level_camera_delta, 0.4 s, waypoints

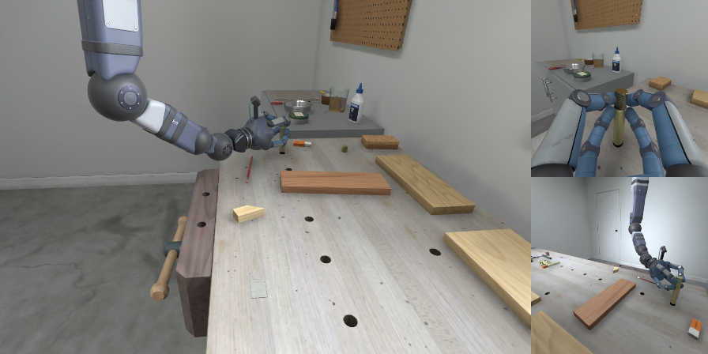R 56 275 851, 67 2 74, 54 67 -51, 20, tips 0 -18 145, 18 4 145, 2 19 145, -16 -3 144. Base. Camera 366, 1 47 88, 100 -2 0

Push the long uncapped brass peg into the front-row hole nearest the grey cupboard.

R500502502500500500485t502516491i477483486m485478486r520516487 B500500500
